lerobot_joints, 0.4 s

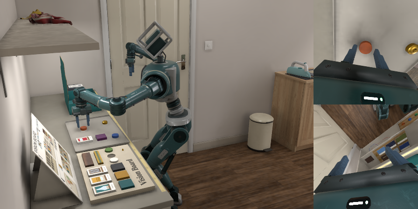R joints 120 88 -87 128 113 -115 45, 280 -360 204, 0 0 -100, 0 100 0, 110. L joints 73 55 -69 93 -99 97 -24, 490 316 36, 0 0 -100, -86 -51 0, 50. Torso joints 326. Base. Camera -95 2038 767, 7 -94 -33, -100 -7 -2
{"right_j1.pos": 119.9, "right_j2.pos": 87.6, "right_j3.pos": -86.5, "right_j4.pos": 127.7, "right_j5.pos": 112.9, "right_j6.pos": -114.9, "right_j7.pos": 45.3, "right_grip.pos": 100, "left_j1.pos": 72.9, "left_j2.pos": 55.1, "left_j3.pos": -69.2, "left_j4.pos": 92.9, "left_j5.pos": -99.5, "left_j6.pos": 97.3, "left_j7.pos": -23.8, "left_grip.pos": 45, "t1.pos": 325.7, "forward.pos": 0.0, "left.pos": 0.0, "turn_left.pos": 0.0}

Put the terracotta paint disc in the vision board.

{"right_j1.pos": 119.9, "right_j2.pos": 87.6, "right_j3.pos": -86.5, "right_j4.pos": 127.7, "right_j5.pos": 112.9, "right_j6.pos": -114.9, "right_j7.pos": 45.3, "right_grip.pos": 100, "left_j1.pos": 71.5, "left_j2.pos": 55.1, "left_j3.pos": -69.6, "left_j4.pos": 92.7, "left_j5.pos": -100.3, "left_j6.pos": 95.7, "left_j7.pos": -24.0, "left_grip.pos": 45, "t1.pos": 325.7, "forward.pos": -0.1, "left.pos": 0.1, "turn_left.pos": 0.0}
